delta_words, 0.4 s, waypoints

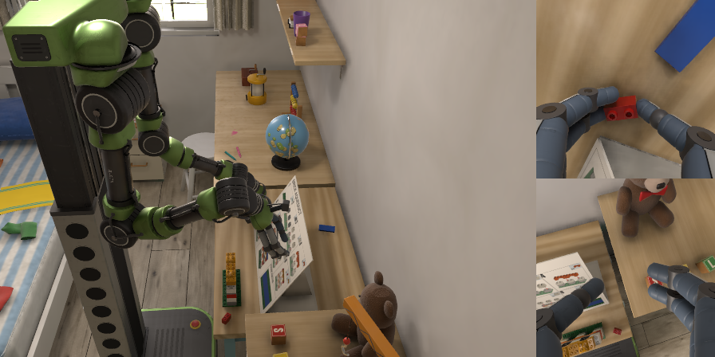R 57 892 885, 51 85 -13, -14 -7 -99, 43, tips 0 -30 145, 12 30 146, -12 30 146. L -25 1285 1438, 0 100 0, 91 0 42, 20, tips 0 18 144, 12 -15 144, -12 -24 146. Base. Camera 1305, 1 61 80, 100 -2 0

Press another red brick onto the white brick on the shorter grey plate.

R near 1 open 1t500499501i500500501m500500501 L up 2 cw 1 close 17t500491496i500505500m500517495 B500500500
